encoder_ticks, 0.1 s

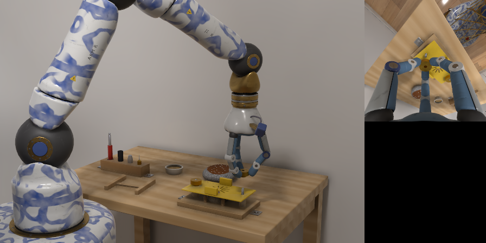R joints 54 20 16 106 -6 55 -143, 391 -282 98, 1 0 -100, -30 95 0, 21, tips 0 -19 146, 16 9 146, -16 9 146. Torso joints 481. Base. Camera -644 -755 454, 83 51 -21, 52 -85 -1
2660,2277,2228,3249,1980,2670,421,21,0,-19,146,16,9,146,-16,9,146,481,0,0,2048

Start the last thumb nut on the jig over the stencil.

2660,2281,2227,3256,1979,2660,421,6,0,-9,141,0,1,137,-1,2,138,481,0,0,2048
